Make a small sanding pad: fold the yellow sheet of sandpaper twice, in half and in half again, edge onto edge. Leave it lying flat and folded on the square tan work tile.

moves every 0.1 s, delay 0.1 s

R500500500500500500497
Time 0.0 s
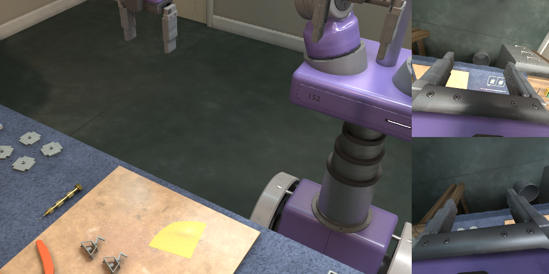C539 R471611461500600500584500446094e528539508 L556584408500600500585500447094e624534439

R501501496 L504500499
R502502490499499501500 L509500498
R504504480497498502500 L519500495
R506507469496498502500 L530500493
R508509457495498503500 L536500492
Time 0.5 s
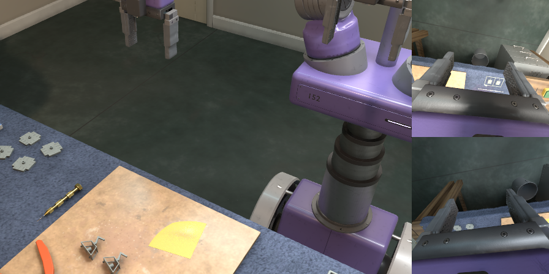C539 R472612455498600497585500448091e527540507 L562584407500600500584500446094e628533439

R509511449493497504500 L537500491
R509511447492496504500 L531500493
R509512447493496504500 L521500496
R509512446493497504500 L511500498
R510512446492497504500
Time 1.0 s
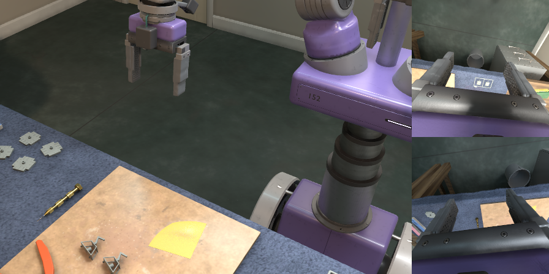C539 R477618428492599485588500453091e525544496 L578584403500600500585500447094e642530441

R509511447492497504500
R509511447492496504500
R510512446492496504500
R510512446492497503500
R510512447493497503500
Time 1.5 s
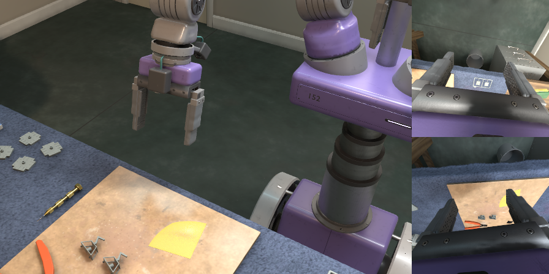C539 R482624398487595471591500459091e524551481 L578584403500600500585500447094e643530441

R509512448493496503500
R509511450492496503500
R508510456493497503500
R506507466495498503500
R503504478496499502500
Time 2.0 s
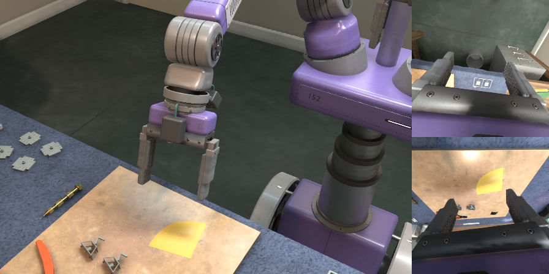C539 R486630372484590459594500465091e526564465 L578584403500600500585500447094e643530441

R501502489
hold
R500500500
R500500500
hold
R500503497
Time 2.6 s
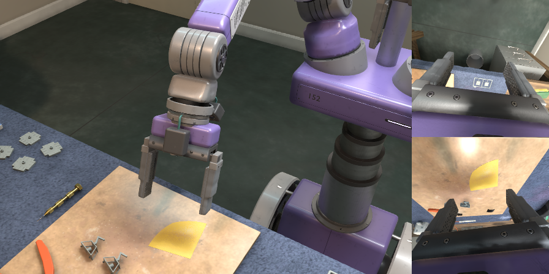C539 R487631368483588456594500465091e527568461 L578584403500600500585500447094e643530441

R499507494499500500500
R499514488
R497520483498500501500
R498522482498499501500
R498520486
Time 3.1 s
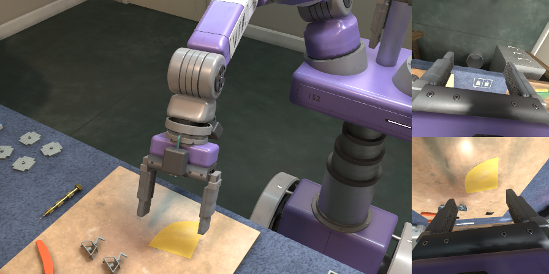C539 R486638362483587454594500465091e527574457 L578584403500600500584500447094e643530441

R499516491499500500500
R500512496
R500509499
R500507500
R500504500
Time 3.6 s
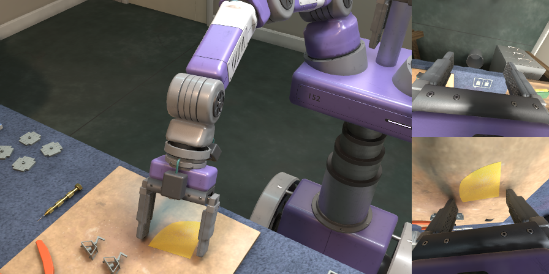C539 R486645359483587453594500466091e527582453 L578584403500600500585500447094e643530441

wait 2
R500502500
R500501500500500500460
R500501500500500500460
R500501500500500500460
hold
R500501500500500500460
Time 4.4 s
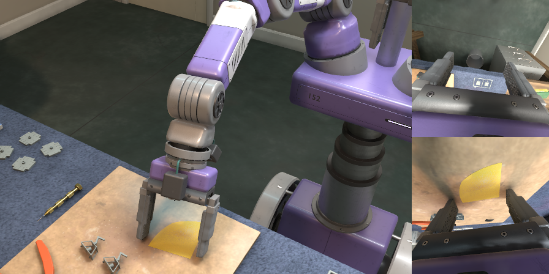C539 R486645359483586453594500466088e527582453 L578584403500600500585500447094e643530441

R500501500500500500460
R500501500500500500490
R501501499500500500490
R500501499500500500490
R500501499500500500490
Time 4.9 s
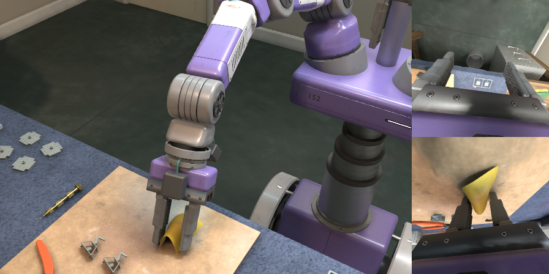C539 R486645359483586453594500466033e527582453 L578584403500600500585500447094e643530441

R500501500500500500490
R500501500500500500490
R500501500500500500490
R500501500500500500490
hold
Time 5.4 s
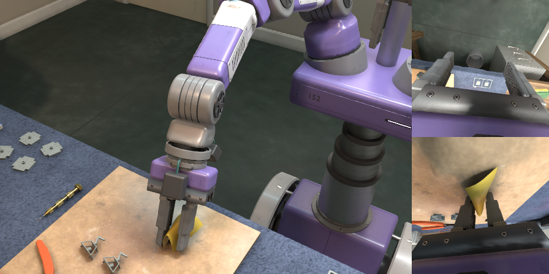C539 R486645359483586453594500466024e527582453 L578584403500600500585500447094e643530441

R499501500500500500490
R499501500500500500492
R500501500500500500492
R500501500501500500492
hold
R500501499500500500500
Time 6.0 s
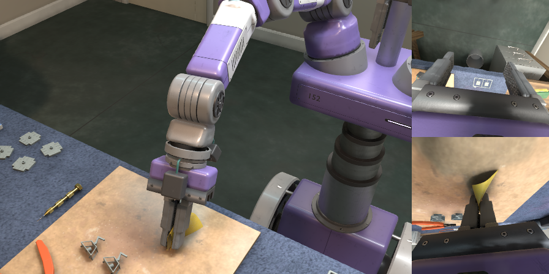C539 R486645359483587453594500466007e527582453 L578584403500600500585500447094e643530441

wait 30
R500500500
R500499500500500500535
hold
hold
hold
hold
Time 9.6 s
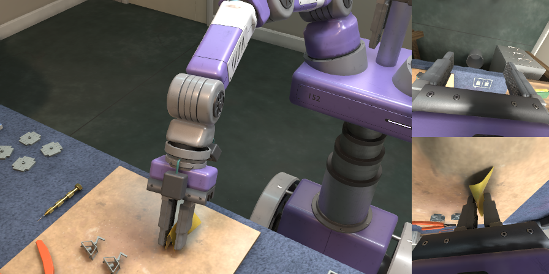C539 R486645359483587453594500466024e527582453 L578584403500600500585500447094e643530441

hold
R500499500
R501497503
R503496507
R504493512
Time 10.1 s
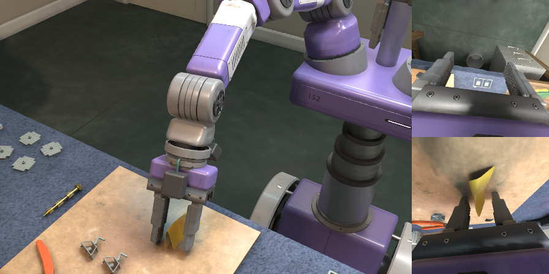C539 R486645359483587453594500466042e527581454 L578584403500600500585500447094e643530441

R505492516
R505493515
R504495510
R502498505
hold
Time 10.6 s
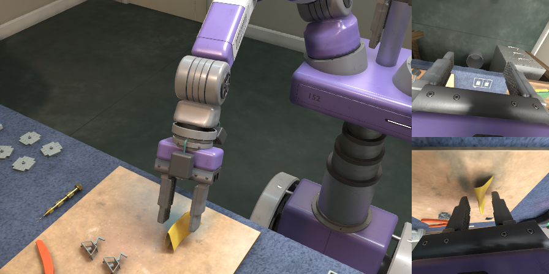C539 R488641366483586453594500466042e526570460 L578584403500600500585500447094e643530441

hold
R500500500500500500460
R500500500500500500460
R500499500500500500460
hold
R500500500500500500470
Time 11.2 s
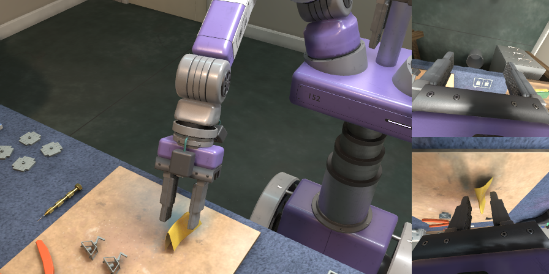C539 R489641366483587453594500466030e526570460 L578584403500600500585500447094e643530441

hold
hold
hold
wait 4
R500499500501499501500
R501497500501497503500
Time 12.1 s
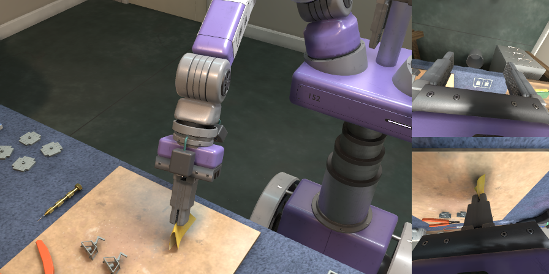C539 R489641366483587453594500466002e526569461 L578584403500600500585500447094e643530441

R503496501502491507500
R504496502503485512500
R506497503503480517500
R507499504502476521500
R508500505500474523500
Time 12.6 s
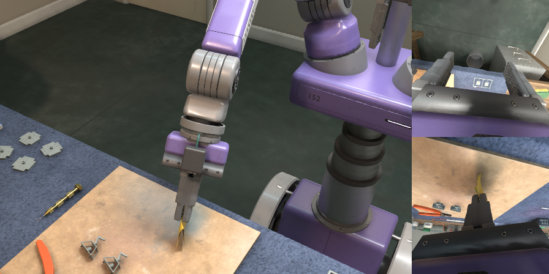C539 R490639367478585452597518486002e528565462 L578584403500600500585500447094e643530441

R508500506498474523500
R507501506496475522500
R507502506495476520500
R506504505495481515500
R504504503496488510500
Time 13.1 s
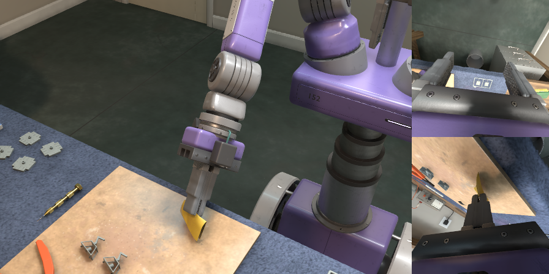C539 R494640370471571436578556528002e535556465 L578584403500600500585500447094e643530441

R502505501498494505500
R500504500499498502515
R499503500500500500500 L500500500
hold
hold
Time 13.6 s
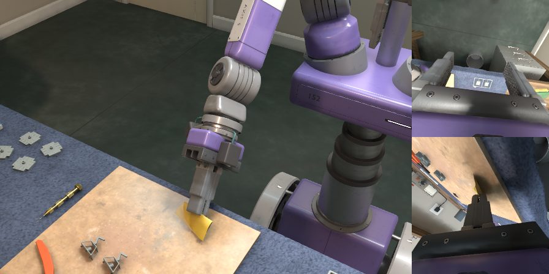C539 R495642371472566430568565534002e541555462 L578584403500600500584500447094e643530441

hold
hold
R501499500
R502498501
R503498502500500500504
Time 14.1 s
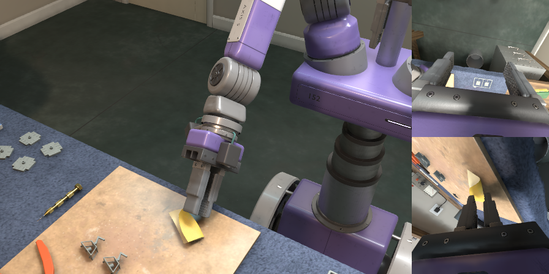C539 R495642371472566430569564534017e541555462 L578584403500600500585500447094e643530441

R505496502
R507494503500501499510
R507493503501504498500
R505493502502509496517
R502494499503516493500
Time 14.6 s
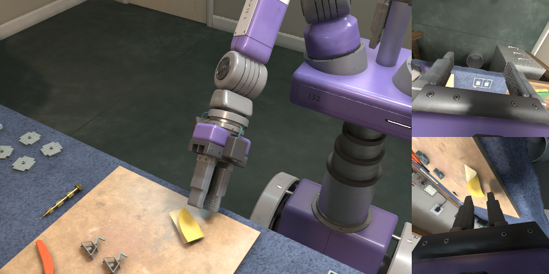C539 R498639373471567432570563533027e544552463 L578584403500600500585500447094e643530441

R500496496503523490510
R499498496503528487500
R497497496502530486511
R497497497501530486500
R497497497499530485511e500512489
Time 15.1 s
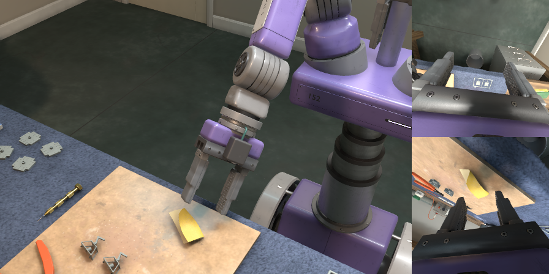C539 R498637371460577450589546500059e548553459 L578584403500600500585500447094e643530441

R497497498497530486500
R496498499496530486511
R497497499495529487500
R496497500493529488509
R497498500492528489500
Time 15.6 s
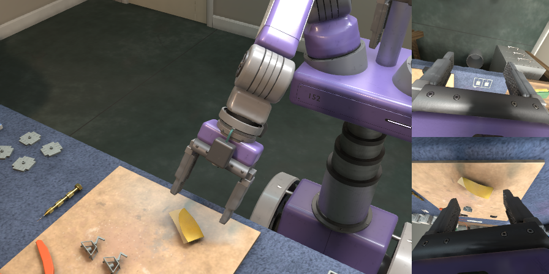C539 R497635370459586469583520448081e549560453 L578584403500600500585500447094e643530441

R498498500492526491504
R498498500493519494500
R499499500495512496500
R500500500498506498500
R500500500
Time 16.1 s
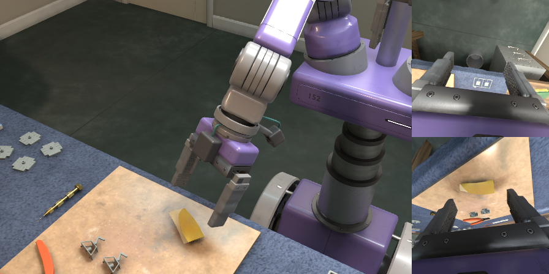C539 R496634370461588474556500417094e550563451 L578584403500600500585500447094e643530441

hold
hold
R497503499500502500500
R493508499500505500500
R489513498500507500500
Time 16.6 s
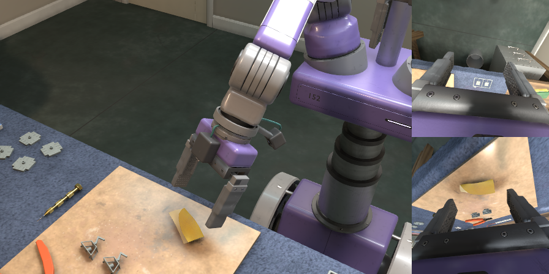C539 R495635370460588475553500415094e550564450 L578584403500600500585500447094e643530441

R487516498500509500500
R490515499500508500500
R495513499500504500500
R497511500500502500500
R499510500
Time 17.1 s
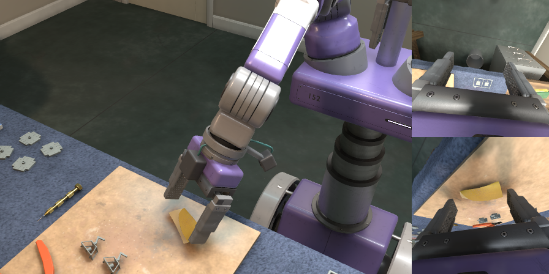C539 R490643369458588480543500410094e548572446 L578584403500600500585500447094e643530441

R500507499
R500505500
R500503500
hold
R500501500500500500460
R500501500500500500460
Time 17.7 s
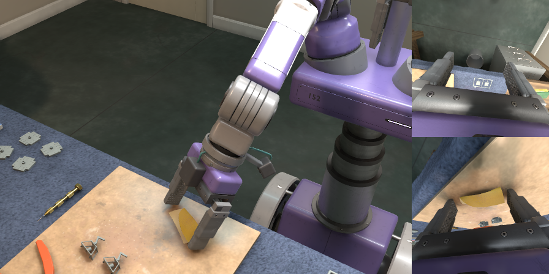C539 R490646369457588480542500409094e548574445 L578584403500600500585500447094e643530441

R500501500500500500460
hold
R500501500500500500464
hold
hold
hold
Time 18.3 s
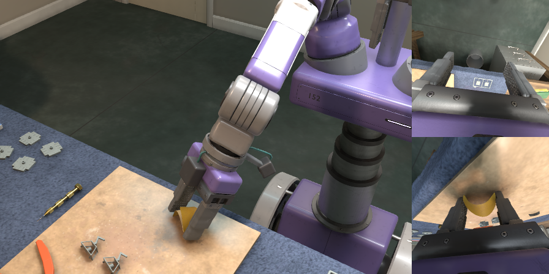C539 R490646369457588480542500409052e548574445 L578584403500600500585500447094e643530441

hold
hold
R500501500500500500490
R500501500500500500490
R500501499500500500490
R500501499500500500490
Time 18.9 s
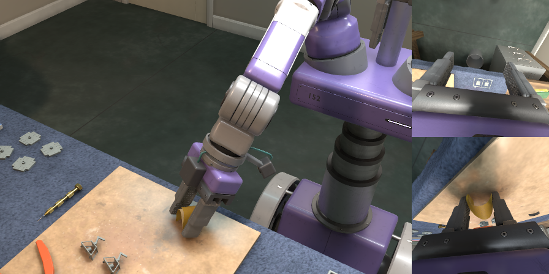C539 R490646369457588480542500409036e548574445 L578584403500600500585500447094e643530441

R499501500500500500490
R499501500500500500490
R499501500500500500490
R500501500500500500490
R500501500500500500491
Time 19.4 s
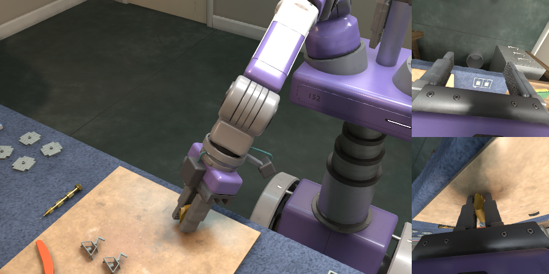C539 R490646369457588480542500409018e548574445 L578584403500600500585500447094e643530441

R500501500500500500491
R500501500500500500493
R500501500500500500494
R500500500500500500495
R499499499
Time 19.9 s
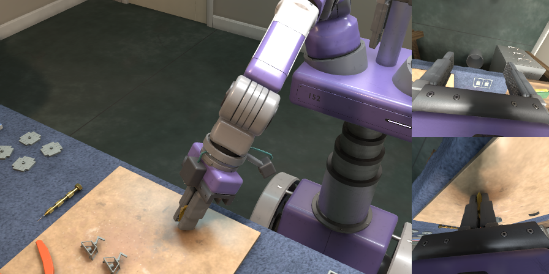C539 R490646369457588480542500409008e548574445 L578584403500600500585500447094e643530441

R499499500500500500516
R500499500
hold
hold
hold
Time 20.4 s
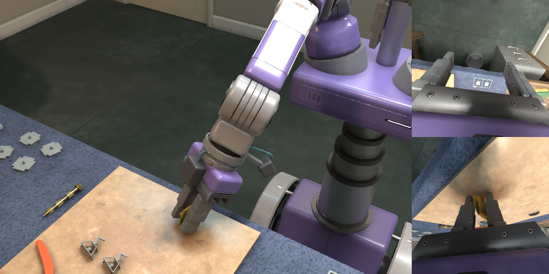C539 R490645369457588480542500409024e548574445 L578584403500600500585500447094e643530441

hold
R499498500
R499494499
R499491499
R499491499
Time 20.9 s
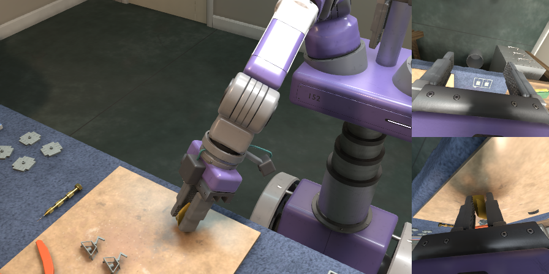C539 R490644369457588480542500409024e548574445 L578584403500600500585500447094e643530441

R499493500
R499497500
hold
hold
R500500500500500500476
hold
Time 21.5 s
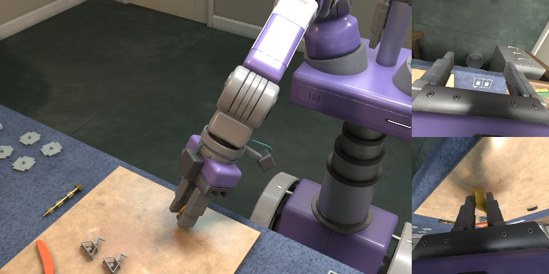C539 R489641369457588480542500409024e548573446 L578584403500600500585500447094e643530441

hold
hold
hold
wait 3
R500498500499500499500
R500496500497500498500
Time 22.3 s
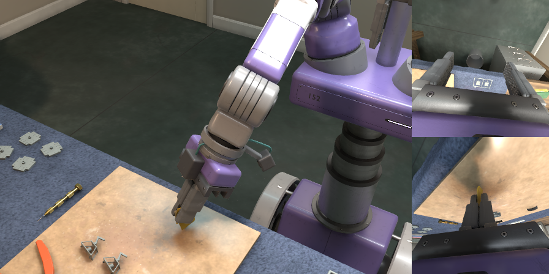C539 R489641369457588480542500409006e548573446 L578584403500600500585500447094e643530441

R500496501492500496500
R501497502485499493500
R501498502478499490500
R502499503474500487500
R502501503473500486500
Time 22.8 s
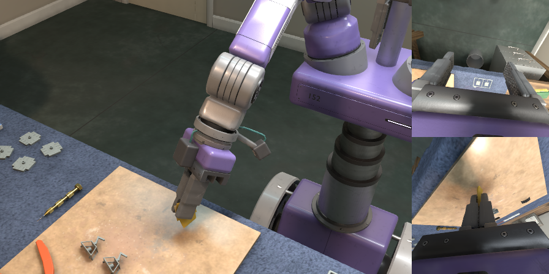C539 R489640370466586461541476412006e543563454 L578584403500600500585500447094e643530441

R502502502474500488500
R501503501480500491500
R500503501487500494500
R500503500
R500504500498500499510
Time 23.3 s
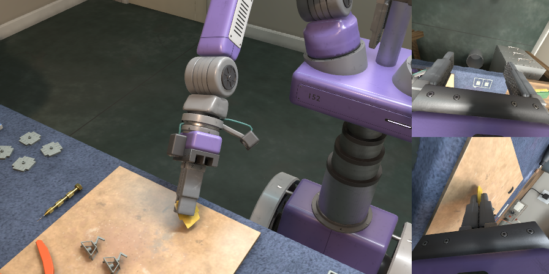C539 R490641371481569430533437429006e525560470 L578584403500600500585500447094e643530441

R500503499499500500508
R500501500
hold
hold
R500499501
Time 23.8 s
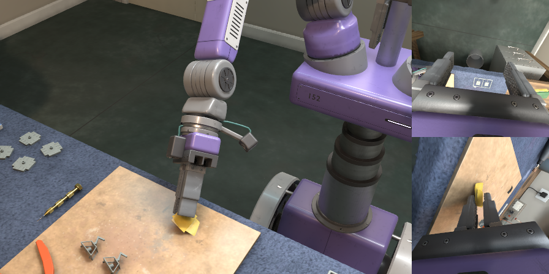C539 R490642371481567428532435431016e523561471 L578584403500600500585500447094e643530441

R498498503500500500504
R497495506
R497493508502499500508
R497493506507499501500
R498493502514498503500
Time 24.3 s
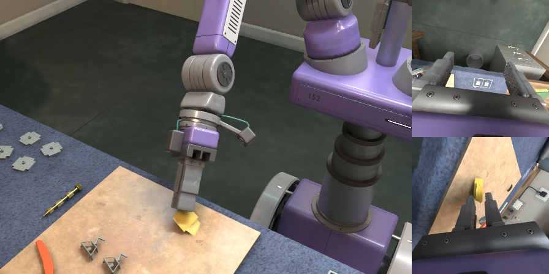C539 R489640373481568429533436430022e523559473 L578584403500600500585500447094e643530441

R502494496522497505500
R503493492529497507492
R503494492528498506500
R503495494523499505500
R501497495520499505500
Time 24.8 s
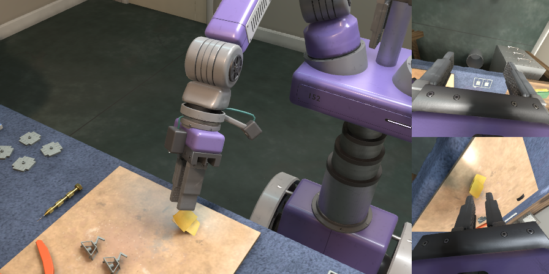C539 R490636371477589460541471413022e537562458 L578584403500600500584500447094e643530441

R502498496516499504500
R502499497512500502500
R500498498509500502500
R500500499505500501500
hold
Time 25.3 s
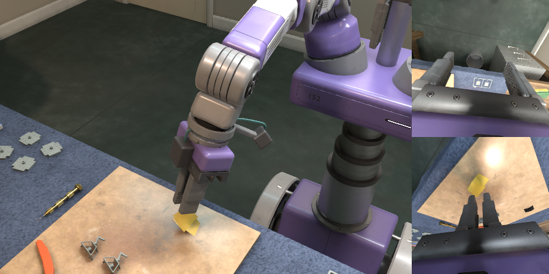C539 R491635369472595486542499409014e540584445 L578584403500600500585500447094e643530441

R500499500
hold
hold
R499502500500494500500
R498503500500487500500
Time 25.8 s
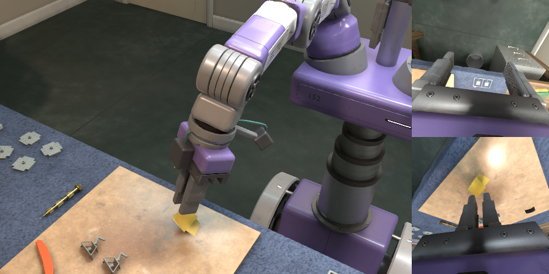C539 R491635369472595487542500409014e539588444 L578584403500600500585500447094e643530441

R497504500500479500500
R497508500501471499500
R496510501501472499500
R496510501500478499500
R498509501500487500500
